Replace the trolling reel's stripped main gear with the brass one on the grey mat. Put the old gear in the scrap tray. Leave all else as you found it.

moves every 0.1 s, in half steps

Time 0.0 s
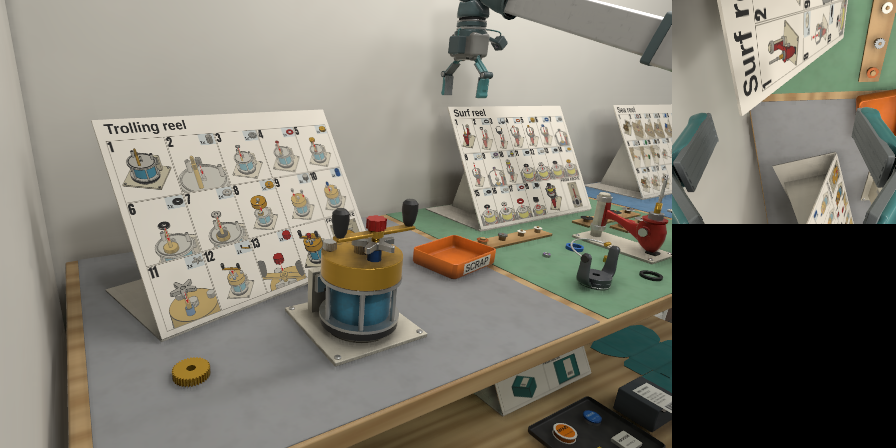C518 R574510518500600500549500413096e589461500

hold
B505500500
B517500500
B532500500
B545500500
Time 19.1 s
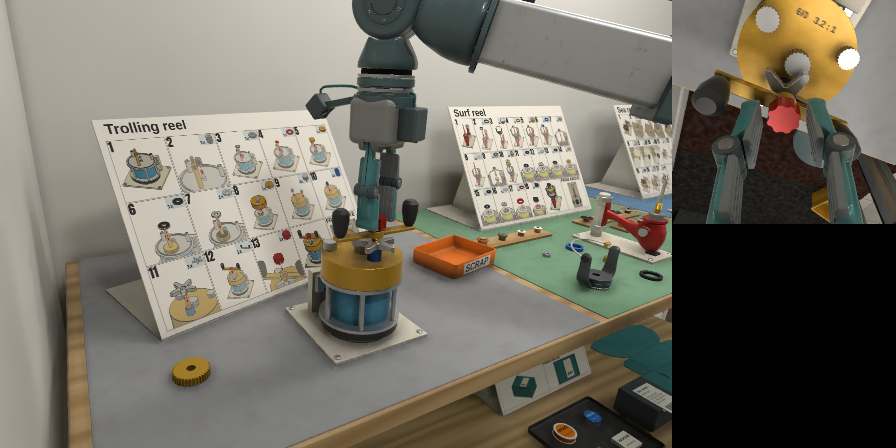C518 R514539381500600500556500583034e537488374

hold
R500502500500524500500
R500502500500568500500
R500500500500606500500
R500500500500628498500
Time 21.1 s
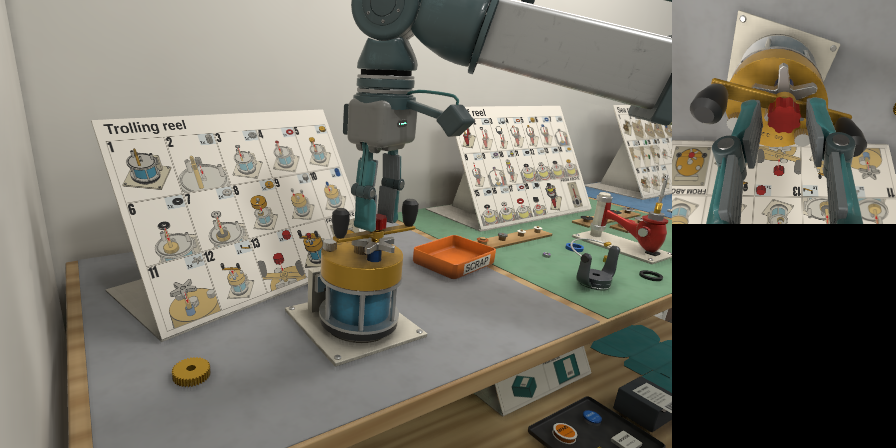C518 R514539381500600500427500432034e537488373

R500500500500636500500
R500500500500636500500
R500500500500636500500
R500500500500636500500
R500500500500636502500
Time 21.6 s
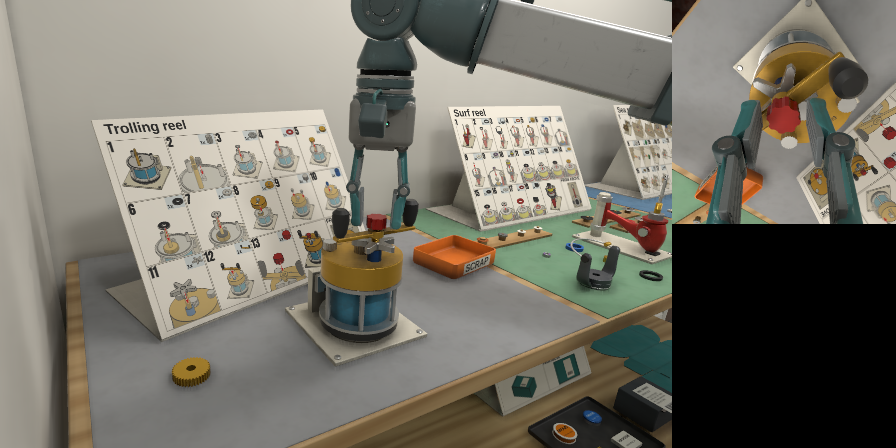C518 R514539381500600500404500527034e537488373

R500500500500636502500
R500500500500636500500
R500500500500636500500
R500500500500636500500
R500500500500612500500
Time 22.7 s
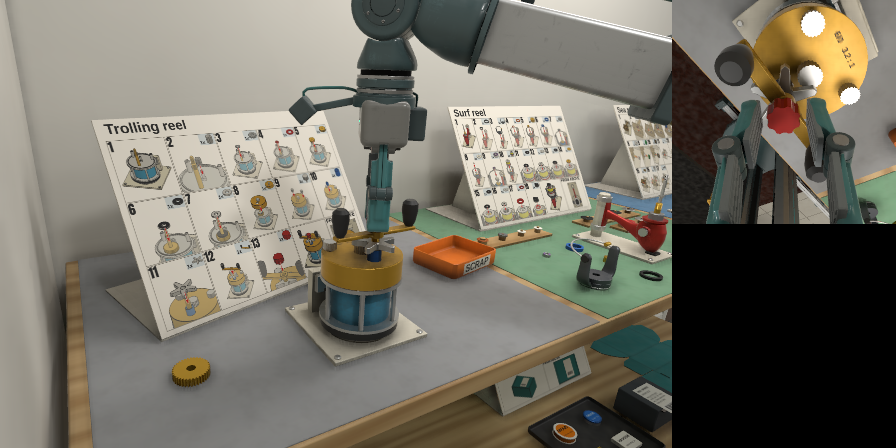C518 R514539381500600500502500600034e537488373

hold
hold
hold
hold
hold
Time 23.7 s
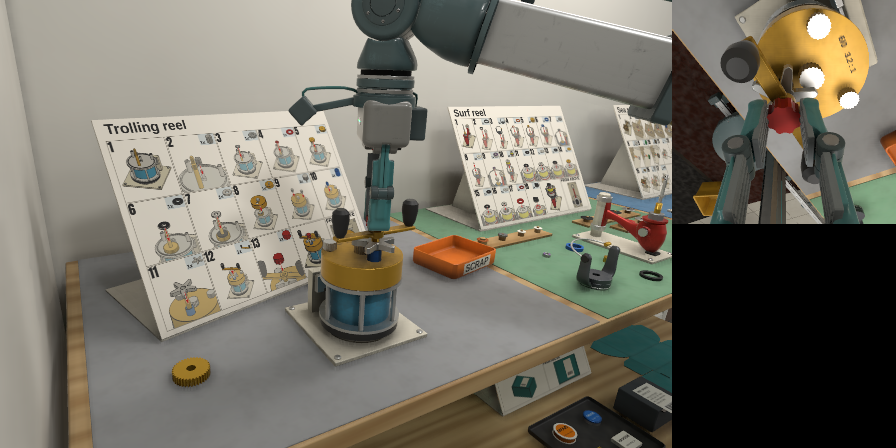C518 R514539381500600500488500599024e537488373

R500498500500374500500
R500498500500368500500
R500498500500366500500
R500498500500364500500
R500498500500364500500
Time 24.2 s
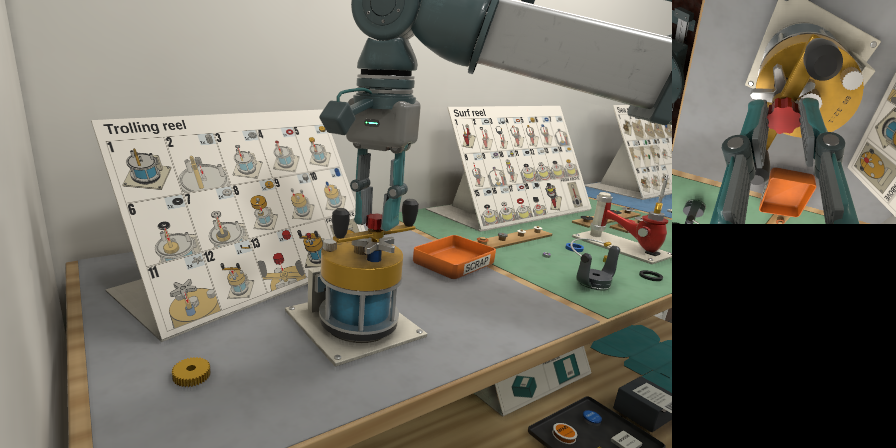C518 R514539381500600500411500546024e537488373

R500498500500364500500
R500498500500366500500
R500498500500366500500
R500498500500366500500
R500498500500364500500
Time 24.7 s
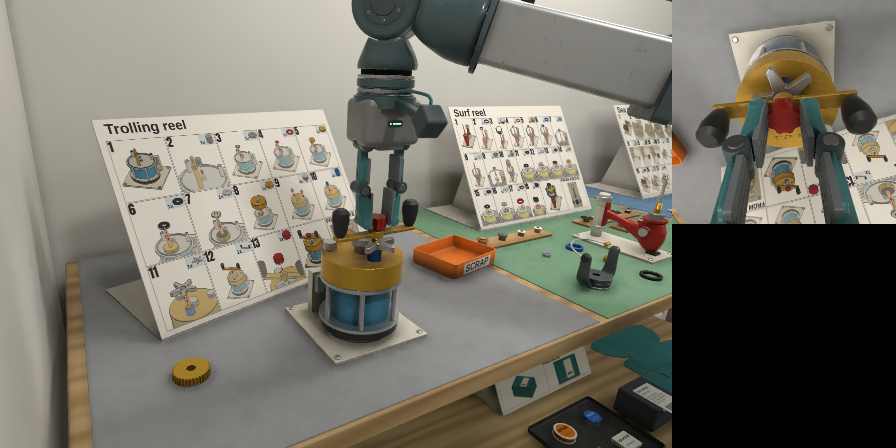C518 R514539381500600500414500449024e537488373

R500498500500364500500
R500498500500364500500
R500498500500366500500
R500498500500366500500
R500498500500366500500
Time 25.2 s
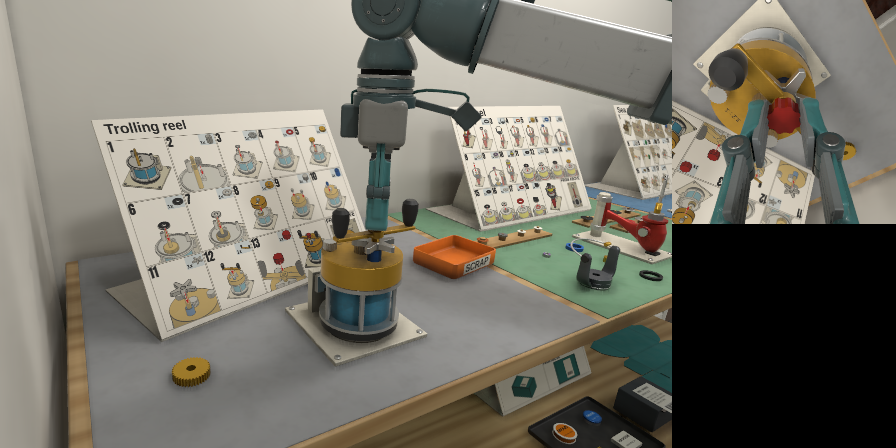C518 R514539381500600500497500400024e537488373

R500498500500364500500
R500498500500364500500
R500498500500366500500
R500498500500366500500
R500498500500366500500
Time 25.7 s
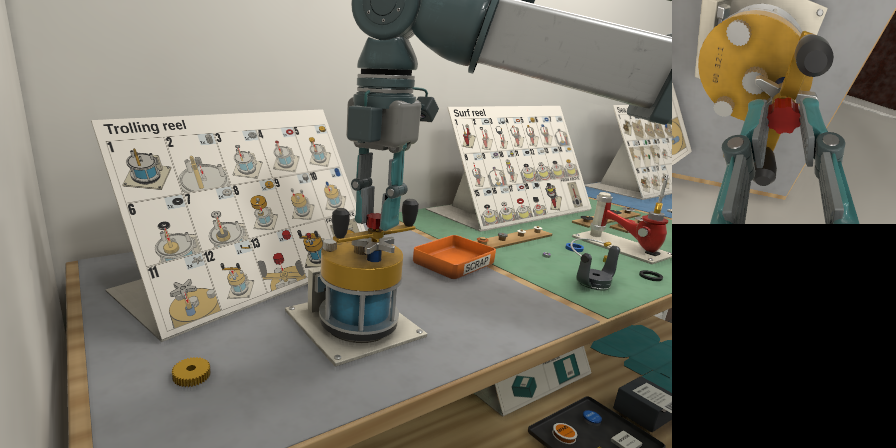C518 R514539381500600500583500445024e537488373

R500498500500364500500
R500498500500364500500
R500498500500364500500
R500498500500366500500
R500498500500366500500
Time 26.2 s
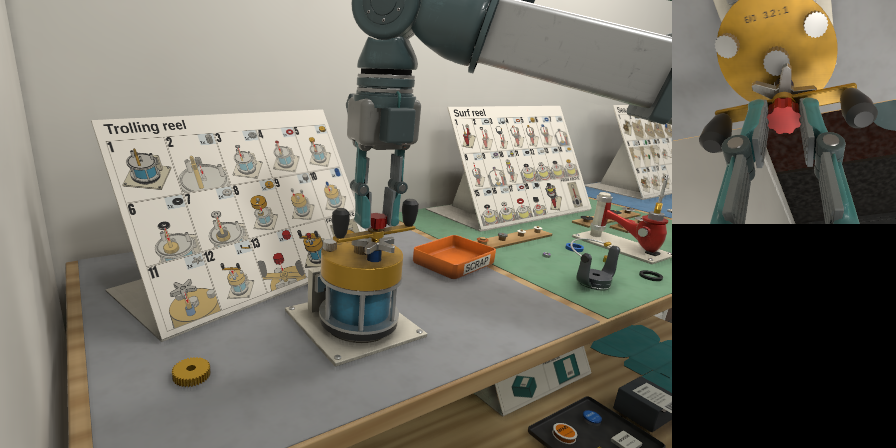C518 R514539381500600500595500532024e537488373

R500498500500386500500
R500498500500424500500
R500498500500460500510
hold
hold
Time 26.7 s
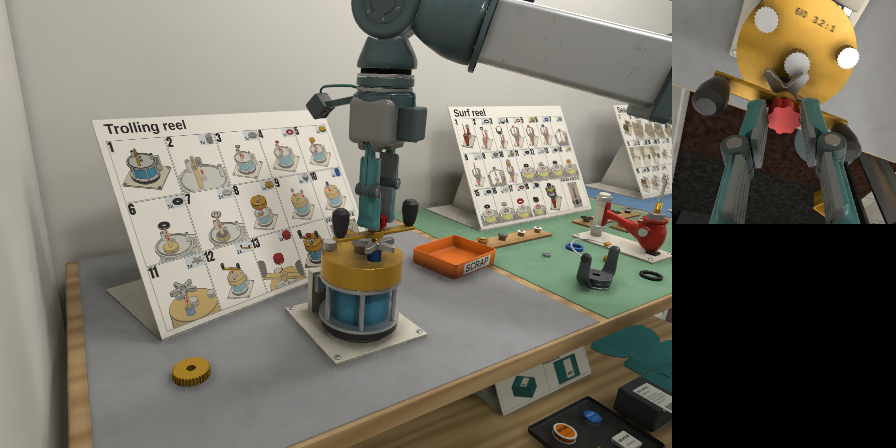C518 R514539381500600500556500583029e537487374

hold
R500502500500522500500
R500502500500560500500
R500500500500594500500
R500500500500612500500
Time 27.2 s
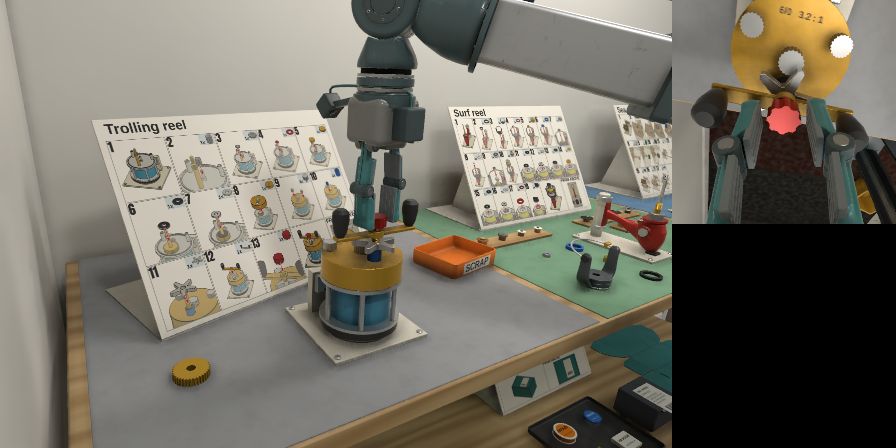C518 R514539381500600500577500564034e537488374

R500500500500618500500
R500500500500618500500
R500500500500618500500
R500500500500618500500
R500500500500620500500
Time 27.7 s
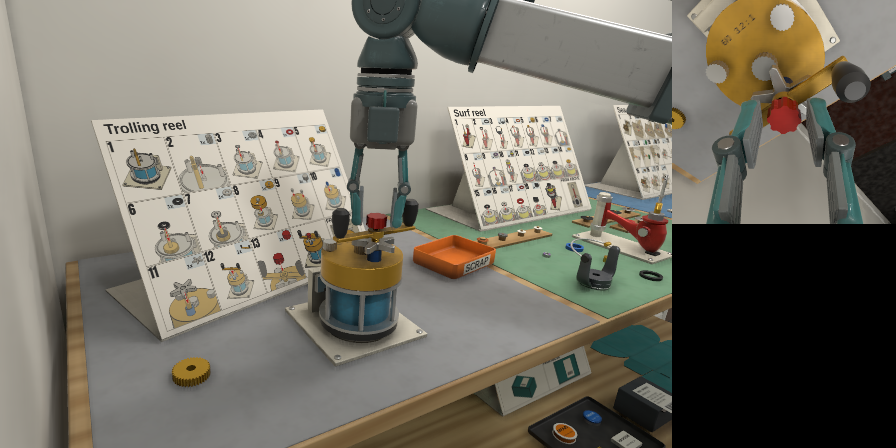C518 R514539381500600500598500481034e537488373

R500500500500620500500
R500500500500620500500
R500500500500618500500
R500500500500618500500
R500500500500618500500
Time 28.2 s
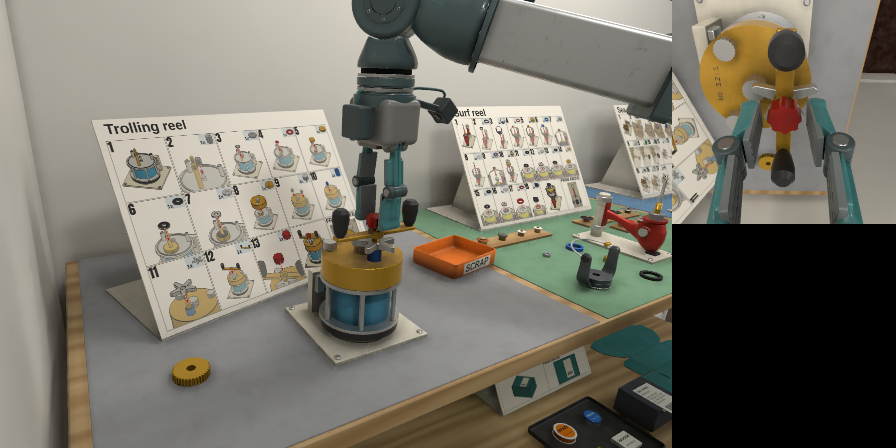C518 R514539381500600500547500412034e537488373

R500500500500598500500
R500500500500560500500
hold
hold
R500500500498502500500
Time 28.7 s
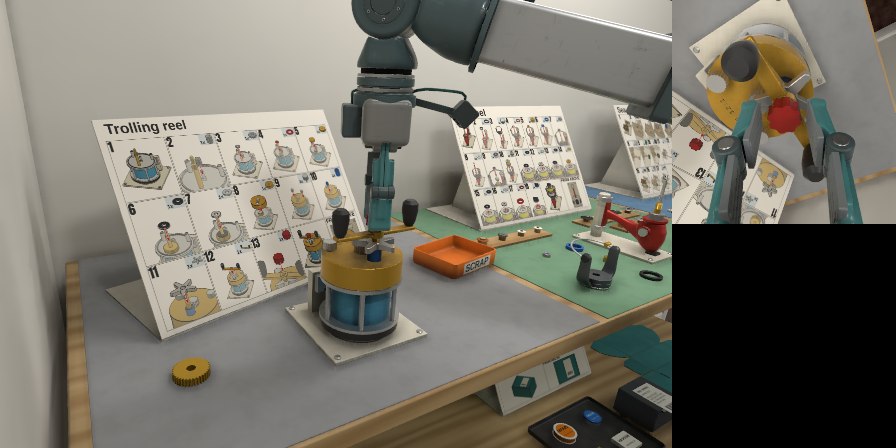C518 R514539381500600500504500400034e537488373

hold
hold
R500500500500500500481
hold
hold
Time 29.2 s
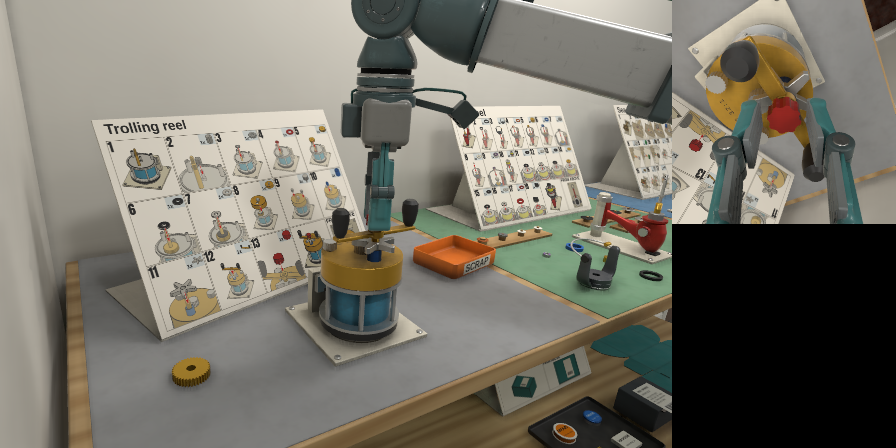C518 R514539381500600500504500400033e537488374

hold
hold
hold
hold
hold
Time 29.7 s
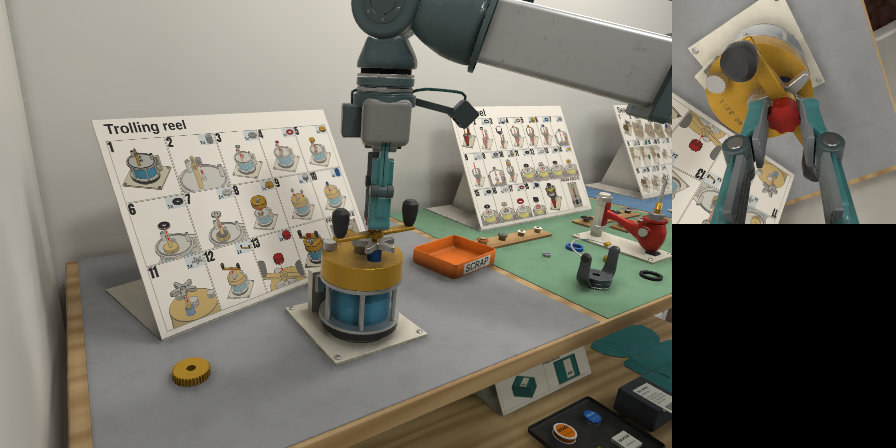C518 R514539381500600500504500400024e537488374

R500500500500492500500
R500500500500454500500
R500500500500410500500
R500500500502380500500
R500500500502368500500
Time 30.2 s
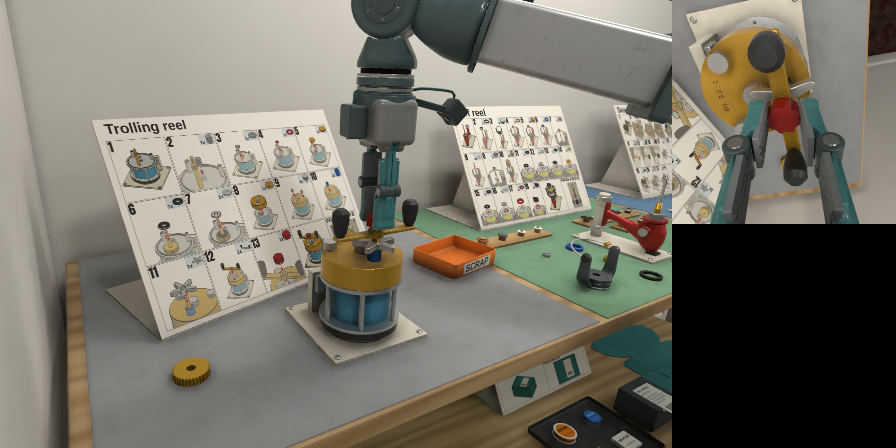C518 R514539381500600500536500407023e537488374

R500500500500366500500
R500500500500364500500
R500500500500364500500
R500500500500362500500
R500500500500362500500
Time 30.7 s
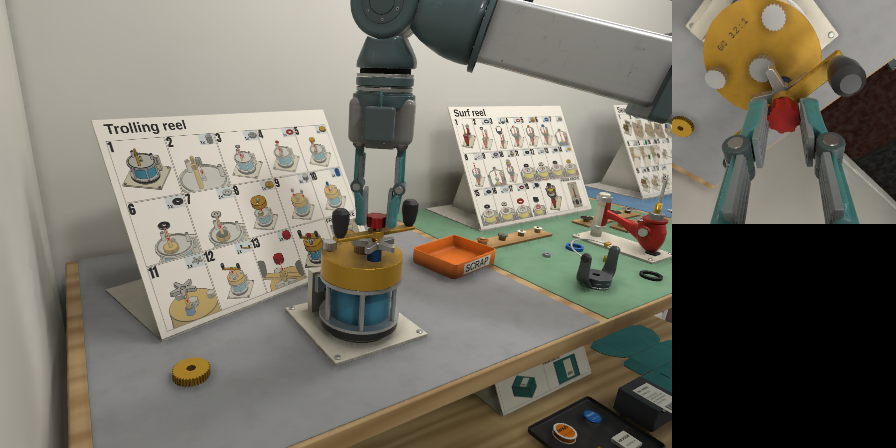C518 R514539381500600500598500480023e537487374

R500500500500364502500
R500500500500364502500
R500500500500370500500
R500500500500404500500
R500500500500442500500
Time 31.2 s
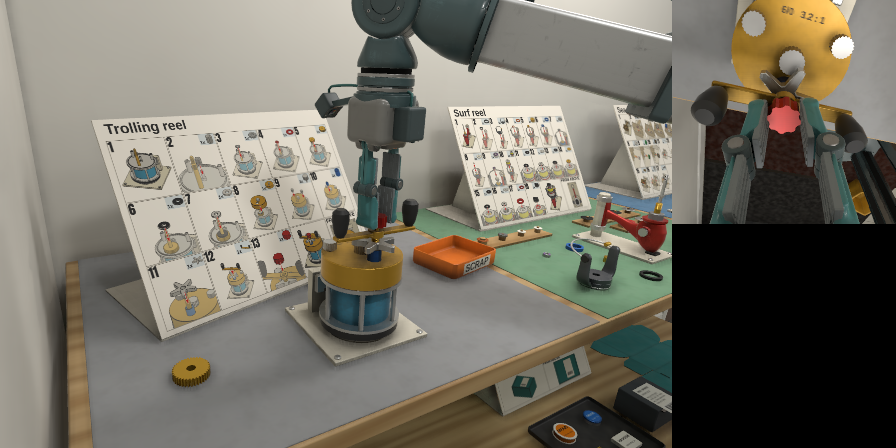C518 R514539381500600500565500576023e537487373

R500496500
R500492500500490500500
hold
hold
hold
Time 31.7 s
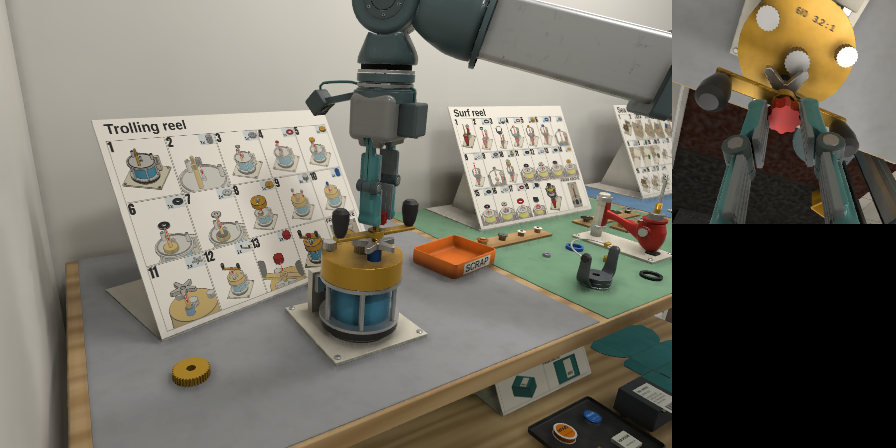C518 R514538381500600500556500583023e537487373

hold
R500492500500502500500
R500482500500506500500
R500466500500520500500
R498454498500540500500
R495448493500572500500
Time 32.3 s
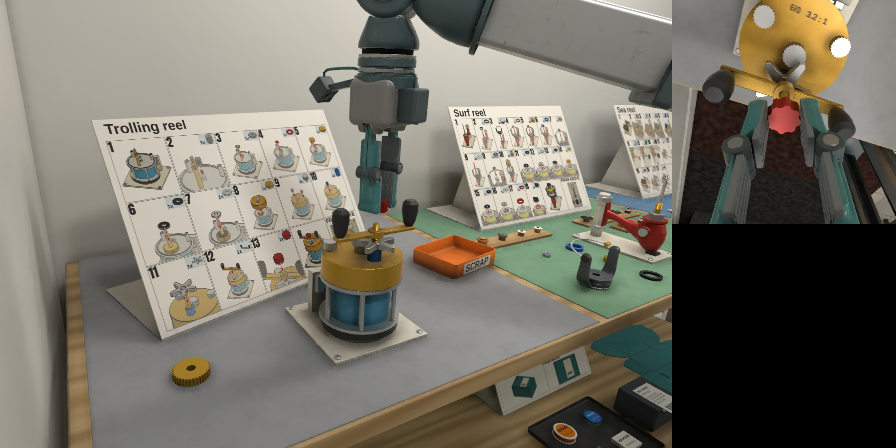C518 R514533381500600500564500577023e537482373

R491452485500598500500
R487468474500618500500
R481486466500628500500
R476496461500632500500
R476498459500634500500
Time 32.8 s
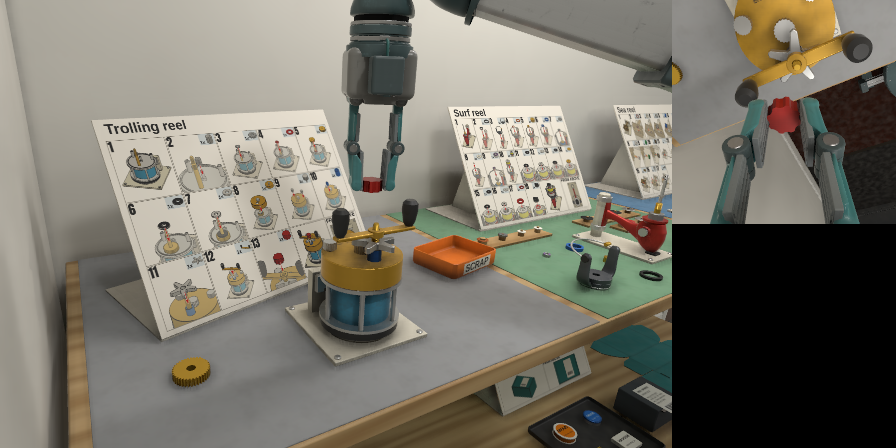C518 R511526375500600500600500502023e534477369

R476500459500634500500
R476500457500634500500
R474506459498634500500
R474514457498634500500
R474542459500636500500
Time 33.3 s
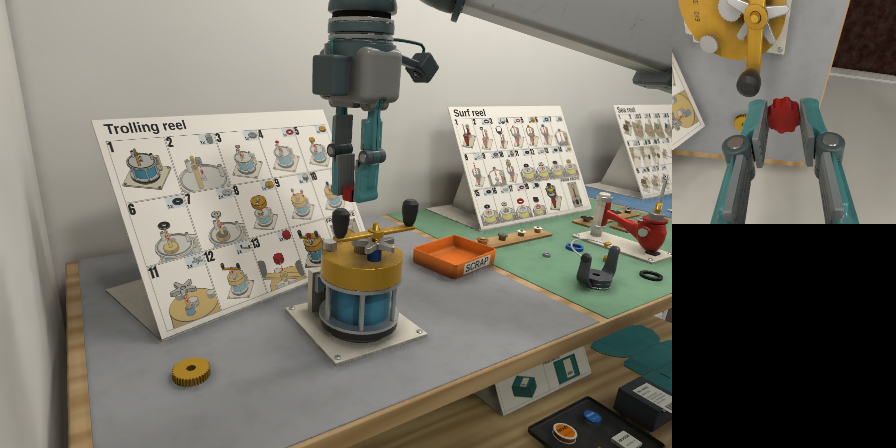C518 R505527366500600500556500417023e529477361

R476570459500636500500
R476592457500634500500
R476602457500634500500
R476606457500634500500
R476610459500630502500
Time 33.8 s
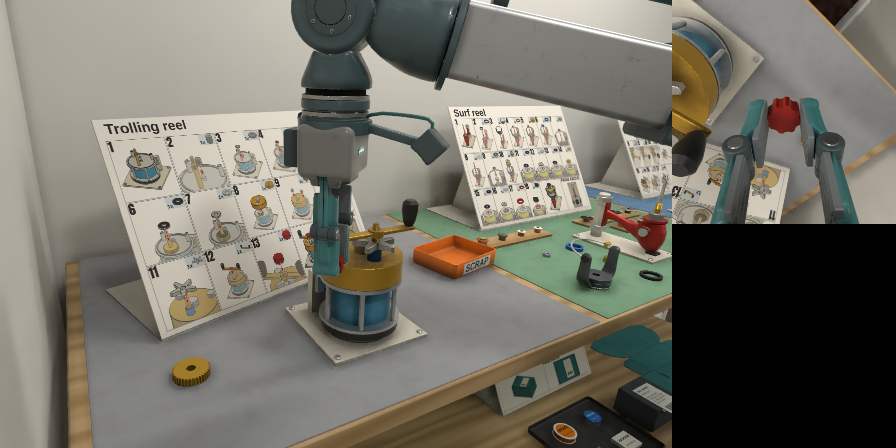C518 R500546357501600500459500409023e524494353

R479610466500612502500
R485608472500590502500
R490598483500558500500
R495588489500532500500
R498572496
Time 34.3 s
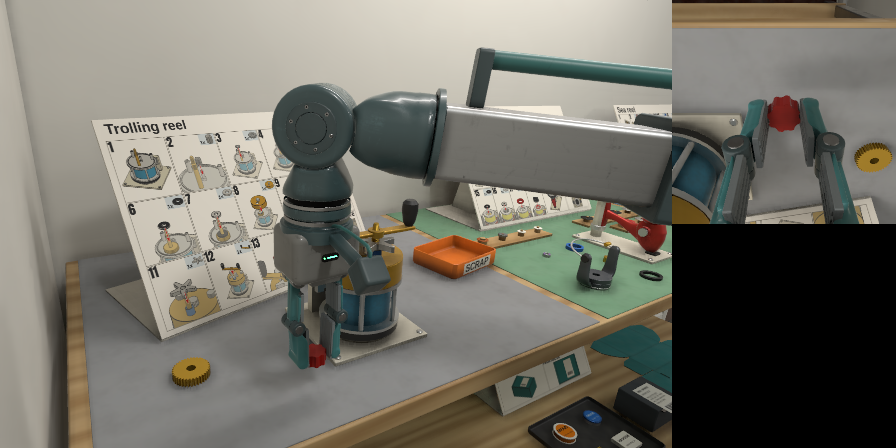C518 R497569352500600500414500449024e521513348

R500554500
R500538500
R500528500
R500520500
R500514500
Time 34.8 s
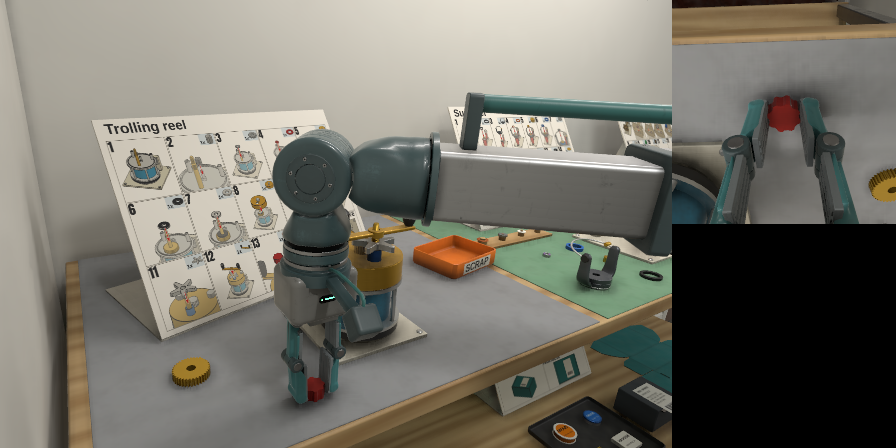C518 R497578352500600500413500450024e521521348

hold
R500504500500502500510
hold
hold
hold
